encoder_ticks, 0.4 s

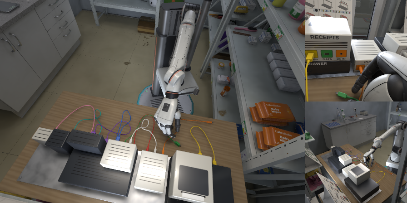R joints 29 -8 119 7 29 13, 586 -205 74, 35 29 -89, 63 -78 0, 6, tips 21 46 176, 23 86 177, 9 62 105, -14 57 93, -31 56 84. Torso joints 284. Base. Camera 854 -434 810, -54 18 -82, 24 97 5
2377,1956,3405,2130,2383,2194,6,21,46,176,23,86,177,9,62,105,-14,57,93,-31,56,84,284,0,0,2048

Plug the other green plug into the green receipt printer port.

2383,1957,3408,2142,2380,2181,12,21,43,177,22,90,178,9,62,105,-14,57,94,-30,56,85,284,0,0,2048
